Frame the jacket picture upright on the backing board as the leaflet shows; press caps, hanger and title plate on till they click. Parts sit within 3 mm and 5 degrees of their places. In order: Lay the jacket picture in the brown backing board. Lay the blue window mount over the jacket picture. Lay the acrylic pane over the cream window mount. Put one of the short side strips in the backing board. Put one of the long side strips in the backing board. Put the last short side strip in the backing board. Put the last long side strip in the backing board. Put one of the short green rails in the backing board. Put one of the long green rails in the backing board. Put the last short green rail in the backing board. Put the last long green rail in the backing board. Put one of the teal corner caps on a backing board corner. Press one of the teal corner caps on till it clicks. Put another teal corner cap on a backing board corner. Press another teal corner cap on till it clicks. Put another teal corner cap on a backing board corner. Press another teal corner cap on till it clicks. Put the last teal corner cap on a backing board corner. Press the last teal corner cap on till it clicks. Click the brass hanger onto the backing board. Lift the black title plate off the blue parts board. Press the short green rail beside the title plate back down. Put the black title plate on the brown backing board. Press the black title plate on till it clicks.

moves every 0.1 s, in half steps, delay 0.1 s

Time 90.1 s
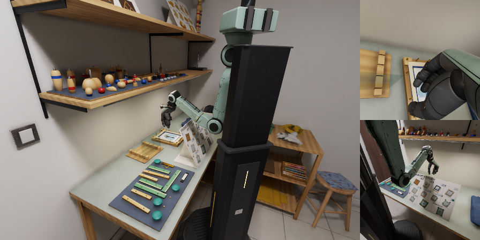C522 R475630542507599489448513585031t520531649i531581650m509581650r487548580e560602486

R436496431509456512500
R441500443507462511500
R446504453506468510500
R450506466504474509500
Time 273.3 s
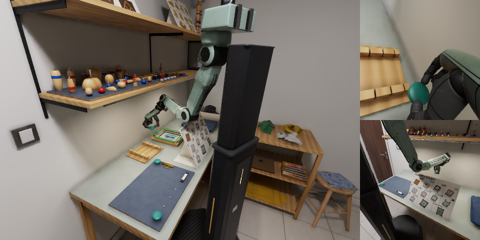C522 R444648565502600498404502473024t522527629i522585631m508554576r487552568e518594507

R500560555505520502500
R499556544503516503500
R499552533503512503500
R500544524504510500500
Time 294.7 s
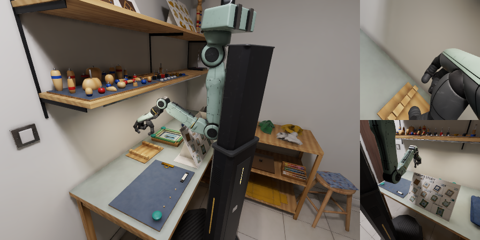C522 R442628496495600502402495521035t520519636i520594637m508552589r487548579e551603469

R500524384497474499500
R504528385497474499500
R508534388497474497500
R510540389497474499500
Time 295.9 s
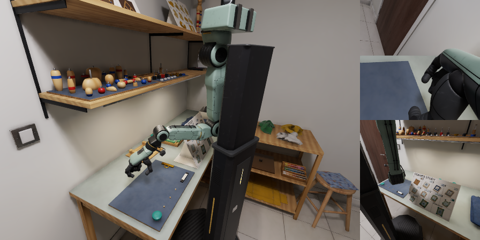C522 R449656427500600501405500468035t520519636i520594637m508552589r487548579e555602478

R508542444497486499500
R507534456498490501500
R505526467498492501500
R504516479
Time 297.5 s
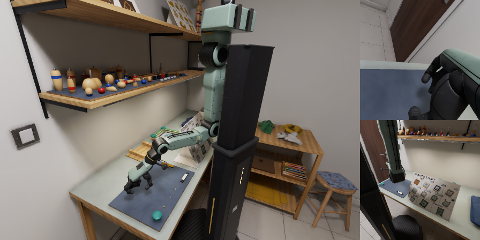C522 R451666413500600500409500459035t520519636i520594637m508552589r487548579e549603477

B500500530
R501500497500498500500 B500500542
B500500548
B500500550
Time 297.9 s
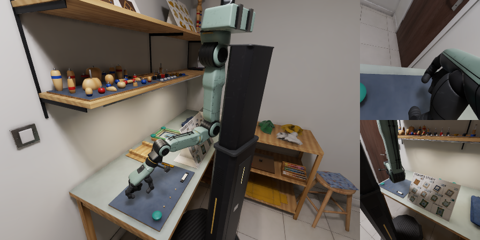C522 R455666405500600500413500451035t520519636i520594637m508552589r487548579e547603476

B500500546
B500500536
B500500521
R498498502 B498500505
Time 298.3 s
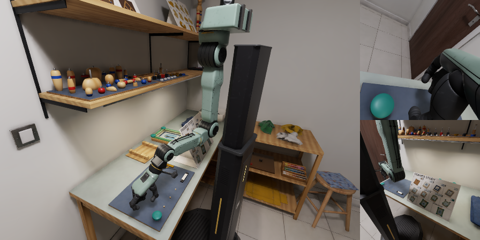C522 R464666391500600500421500439035t520519636i520594637m508552589r487548579e545603475

B489500490
B476500476
R504500499 B464501463
B455502454
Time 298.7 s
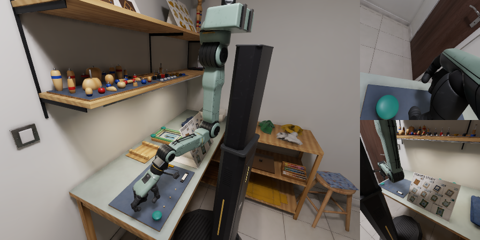C522 R466666391500600500419500441035t520519636i520594637m508552589r487548579e549603472

R505500497502502500500 B451502452
B452502454
R496500501500500500500 B458502458
B467501468
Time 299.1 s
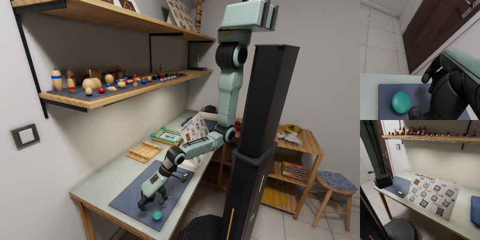C522 R474666390500600500411500454035t520519636i520594637m508552589r487548579e567603459

R496500502 B479501482
R498500501 B492500493
hold
hold
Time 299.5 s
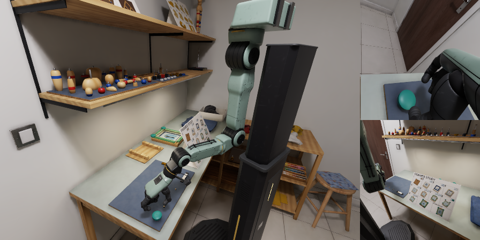C522 R477666389500600500409500459035t520519636i520594637m508552589r487548579e575603452

hold
R503500497
hold
hold
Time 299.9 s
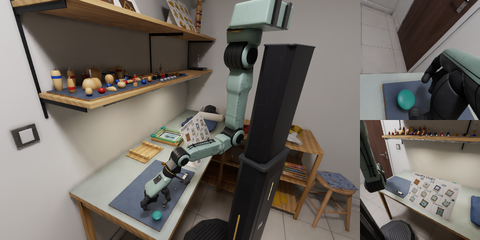C522 R477666390500600500409500459035t520519636i520594637m508552589r487548579e575603453

hold
R496508502
R497516499500498500500
R498522496
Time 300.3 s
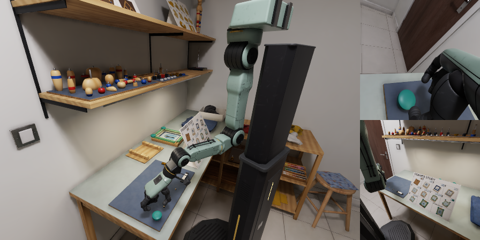C522 R477667390500600500409500459035t520519636i520594637m508552589r487548579e575603452

R499524498
R500522500
R501516502
R500508500
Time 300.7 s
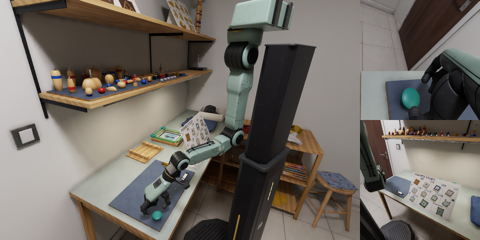C522 R476672389500600500409500458035t520519636i520594637m508552589r487548579e574603452

R500502500
hold
hold
R502516499498500501500t501503494i501497494
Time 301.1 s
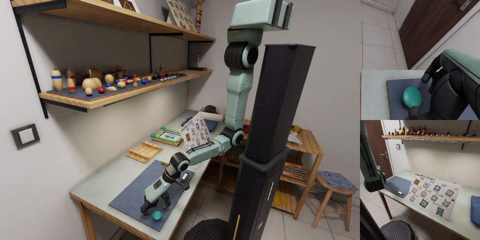C522 R476673389500600500409500458035t520519636i520594637m508552589r487548579e574603452

R502534499t502505493i502495493
R502534499i501496495
R502526499t501504498i501496499
R500516500i501495500
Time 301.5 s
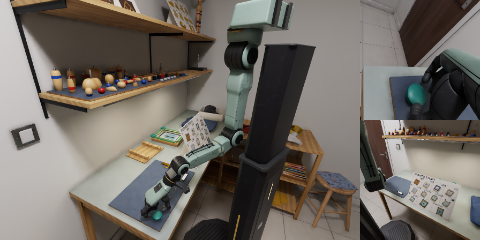C522 R477678389500600500409500458028t522523629i522589630m508552589r487548579e573603452

R500506500i500495500
Rt500497501i500499500
Rt500502501i500497499m500500499r500500499
R501502502t500507499i501493497m500500496r500500497
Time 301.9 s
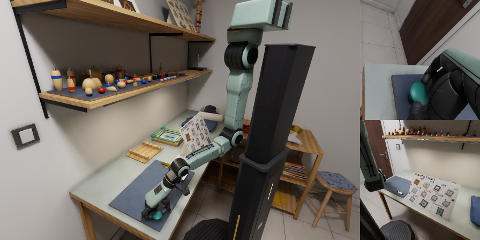C522 R477680389500600499409500458025t522524629i522585631m508552589r487548579e573603451

Rt501511498i502490496r500500496
Rm500500496
Rt501510496i502489497m500500496r500500497
R500498500m500500496r500500497
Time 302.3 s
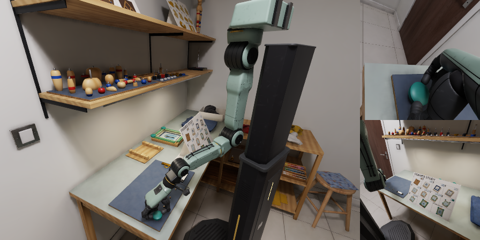C522 R477680389500600499409500458023t522526630i523584630m508552585r487548576e573603451

R500488500t501511496i502488496m500500496r500500497
R501474502500502500500m500500496r500501497
R498460510500506500500
R494452520500510500500m500501497r500501497
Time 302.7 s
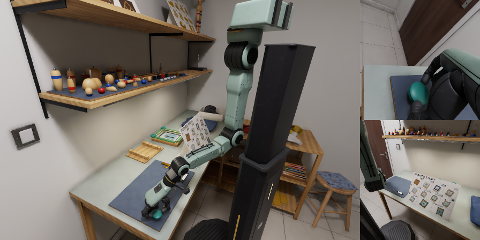C522 R477677389500600499409500459023t522526629i523584630m508552580r487549572e574603452

R486454543500520500500
R479460566500532500500
R475468586500542500500m500501499r500502498
R473472597502548499500
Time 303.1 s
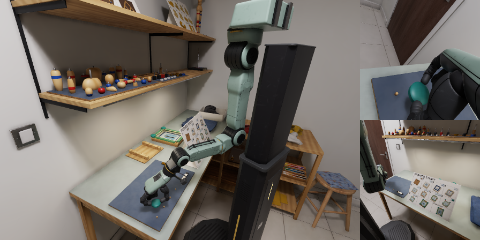C522 R474668399500600499404499474024t522526629i523584630m508553577r487550569e577603453

R475474605502554499500
R476474609502556499500
R480476612502558499500
R482478613503560501500
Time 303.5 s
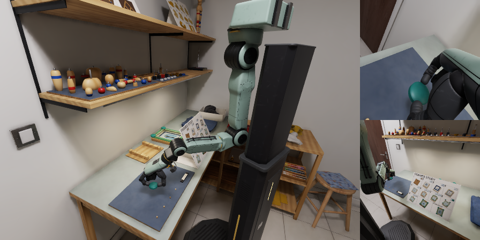C522 R468661421500600498401500513024t522526629i523584630m508554576r487552567e580602452

R485478614504562500500
R488480615504562498500
R491482613502564499500
R497486615504566498500
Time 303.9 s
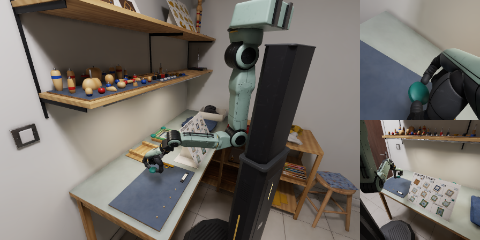C522 R465657446500600498417501556024t522526629i523584630m508554576r487552567e577603450

R501488616504566498500
R504490617504568498500
R506490616504570498500
R509492614504570498500
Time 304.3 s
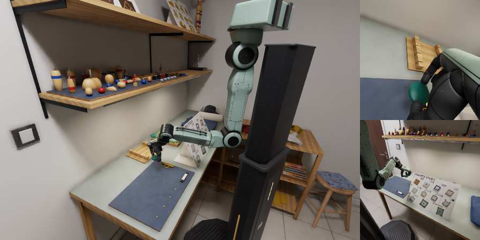C522 R465654472500600498454502589024t522526629i523584630m508554576r487552567e569603448

R512494615504570498500
R513496617504572498500
R516498615503572497500
R518500615503572497500
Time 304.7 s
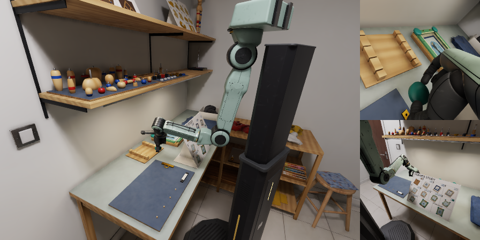C522 R467653497499600498507502600024t522526629i523584630m508554576r487552567e554602451

R521502616502574495500
R524504614500574496500
R531508609500574496500
R537512604500572496500
